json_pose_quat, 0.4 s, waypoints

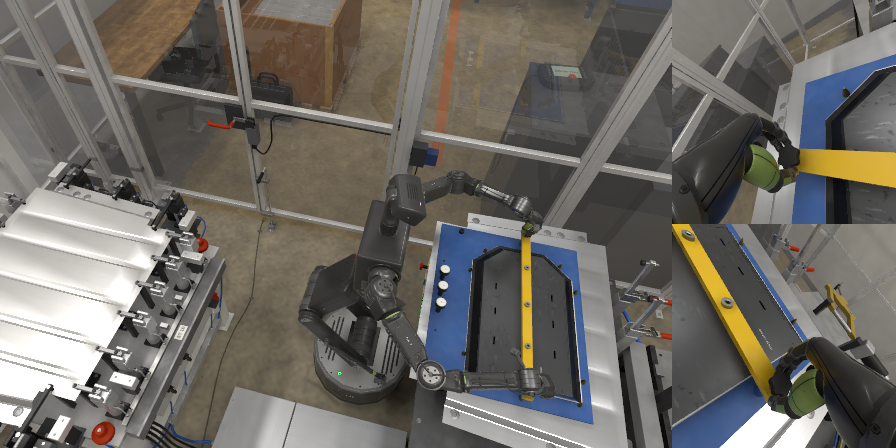R 625 -349 275, -2 -1 -100, 87 49 -2, 34, tips 15 17 125, 24 65 126, 7 68 126, -10 40 66, -22 39 59. L 617 360 277, 0 1 -100, -84 -54 0, 29, tips 16 -24 124, 23 -69 125, 6 -68 125, -10 -40 64, -21 -39 58. Base. Camera 58 -1063 1865, -13 61 -78, 97 24 3
{"right": {"position": [0.625, -0.349, 0.275], "rotation": [0.007, -0.506, -0.863, 0.009], "gripper": 0.034, "thumb": [0.015, 0.017, 0.125], "index": [0.024, 0.065, 0.126], "middle": [0.007, 0.068, 0.126], "ring": [-0.010, 0.040, 0.066], "little": [-0.022, 0.039, 0.059]}, "left": {"position": [0.617, 0.360, 0.277], "rotation": [0.003, -0.877, 0.480, 0.002], "gripper": 0.029, "thumb": [0.016, -0.024, 0.124], "index": [0.023, -0.069, 0.125], "middle": [0.006, -0.068, 0.125], "ring": [-0.010, -0.040, 0.064], "little": [-0.021, -0.039, 0.058]}, "base": [0.000, 0.000, 0.000]}

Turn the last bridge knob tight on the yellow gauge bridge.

{"right": {"position": [0.624, -0.350, 0.275], "rotation": [0.002, -0.784, -0.621, 0.009], "gripper": 0.014, "thumb": [0.019, 0.054, 0.113], "index": [0.022, 0.049, 0.120], "middle": [0.006, 0.050, 0.118], "ring": [-0.010, 0.040, 0.062], "little": [-0.021, 0.039, 0.056]}, "left": {"position": [0.617, 0.360, 0.276], "rotation": [-0.001, -0.740, 0.672, 0.004], "gripper": 0.014, "thumb": [0.019, -0.056, 0.112], "index": [0.021, -0.050, 0.119], "middle": [0.005, -0.052, 0.119], "ring": [-0.010, -0.040, 0.060], "little": [-0.020, -0.040, 0.054]}}
